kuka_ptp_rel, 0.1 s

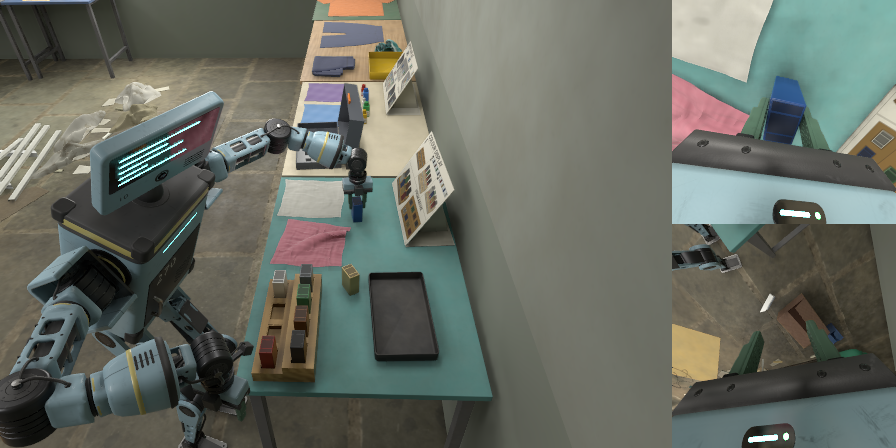R joints 143 64 -121 114 102 -83 -41, 436 -345 1007, -2 1 -100, 100 -8 -2, 60. L joints 118 68 -120 61 105 -69 103, 481 632 865, 0 0 -100, 92 40 0, 42. Torso joints 441. Base. Camera 833 -764 1975, -23 73 -64, 96 29 -2

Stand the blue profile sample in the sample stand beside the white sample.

L: PTP_REL {A1 -0.03, A2 0.01, A3 0.02, A4 0.03, A5 -0.05, A6 0.00, A7 0.03}
L: GRIP(26.7)
